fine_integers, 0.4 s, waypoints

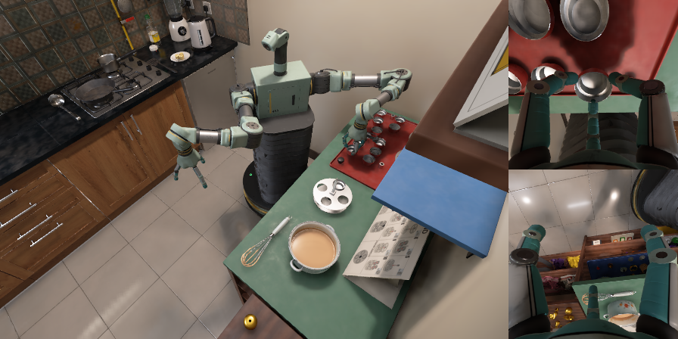R 427 -484 188, 0 0 -100, 0 100 0, 142, tips 0 -82 147, 71 41 147, -71 41 147. L 335 316 65, 1 0 -100, 93 -37 1, 52, tips 0 34 146, 29 -17 146, -29 -17 146. Base. Camera 1181 -296 1069, -63 6 -77, 18 98 -6
42668,-48404,18828,-6,-31397,-1,14210,0,-8182,14668,7069,4080,14674,-7070,4080,14674,33526,31553,6459,25929,17645,40,5227,0,3448,14607,2935,-1681,14604,-2943,-1722,14618,0,0,0

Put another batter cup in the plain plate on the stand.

42649,-48422,18828,-6,-31400,-14,14210,0,-8180,14669,7068,4079,14675,-7068,4079,14675,38006,26051,12814,25324,18579,-27,3756,0,2605,14405,1883,-1080,14252,-1900,-1064,14264,-2,4,2
